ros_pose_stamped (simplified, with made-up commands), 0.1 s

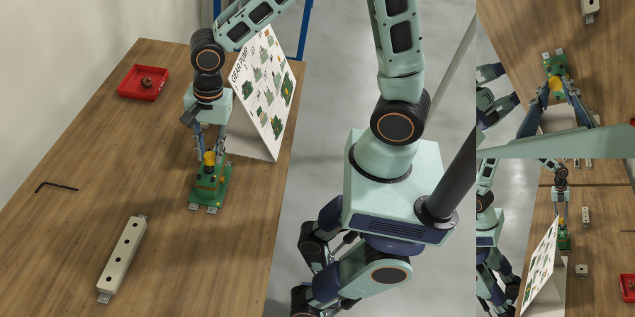R 437 67 147, 0 1 -100, 100 -1 0, 31. Base. Camera 254 703 822, 12 -68 -72, -98 -21 3
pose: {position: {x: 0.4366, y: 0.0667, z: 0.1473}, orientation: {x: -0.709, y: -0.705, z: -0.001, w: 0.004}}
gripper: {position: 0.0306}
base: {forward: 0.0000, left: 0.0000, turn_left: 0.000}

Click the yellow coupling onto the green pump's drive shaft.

pose: {position: {x: 0.4413, y: 0.0602, z: 0.1433}, orientation: {x: -0.710, y: -0.705, z: -0.002, w: 0.000}}
gripper: {position: 0.0001}
base: {forward: -0.0001, left: -0.0001, turn_left: 0.000}
